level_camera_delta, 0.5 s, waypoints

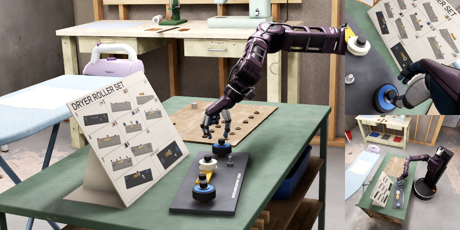R 110 523 1636, 0 100 0, -100 0 -6, 34, tips 13 16 105, 20 63 106, 5 63 105, -8 34 55, -18 33 50. Base. Camera 609, -1 27 96, 100 5 0

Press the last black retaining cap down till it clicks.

R486508500500500500499t500500500i500500500m500500500r500500500l500500500 B500500500
